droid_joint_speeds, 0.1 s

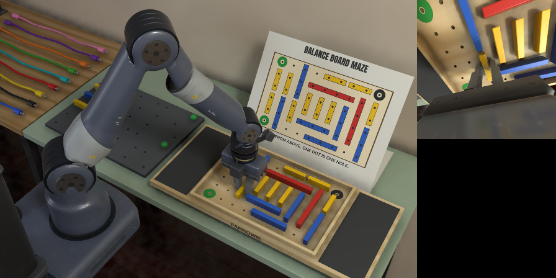R joints 41 41 97 2 40 -43, 380 -274 58, 2 0 -100, 0 -100 0, 21. Torso joints 525. Base. Camera -458 -754 1130, 60 42 -68, 56 -83 -2

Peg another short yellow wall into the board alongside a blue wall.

[0.00, -0.03, 0.00, 0.00, 0.03, 0.00, 0.76, 0.001, 0.000, 0.000, 0.00]
